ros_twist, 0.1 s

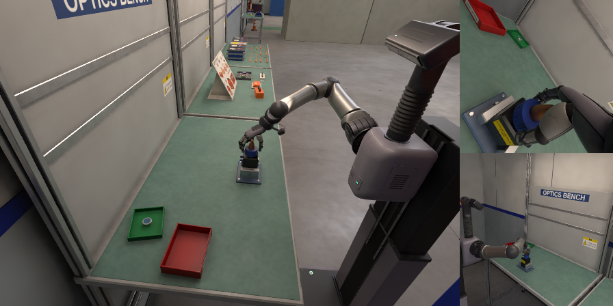R 465 -226 132, 0 0 -100, 99 14 0, 61, tips 12 3 105, 20 76 106, 5 76 106, -8 35 50. Base. Camera 525 667 710, 3 -83 -56, -100 -5 3

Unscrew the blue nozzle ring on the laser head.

twist: {linear: {x: -0.007, y: 0.000, z: 0.004}, angular: {x: 0.00, y: 0.00, z: 0.00}}
gripper: {position: 0.063}
thumb: {thumb_x: 0.000, thumb_y: 0.000, thumb_z: 0.000}
index: {index_x: 0.000, index_y: 0.000, index_z: 0.000}
middle: {middle_x: 0.000, middle_y: 0.000, middle_z: 0.000}
ring: {ring_x: 0.000, ring_y: 0.000, ring_z: 0.000}
cmd_vel: {linear: {x: 0.000, y: 0.000}, angular: {z: 0.00}}
